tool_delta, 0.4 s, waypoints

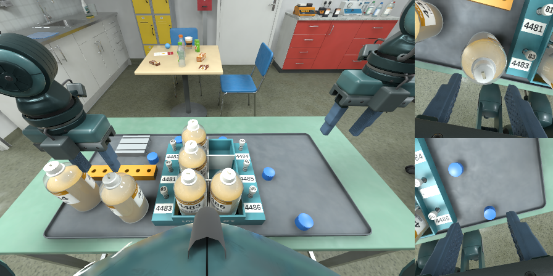R 295 237 266, -1 100 0, 100 1 -4, 54. L -230 286 203, 0 100 0, 100 0 1, 54. Base. Head 0 45. Camera 531, 0 71 71, 100 0 0

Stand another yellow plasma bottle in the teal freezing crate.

R511537517499500494500 L500500500 B500500500
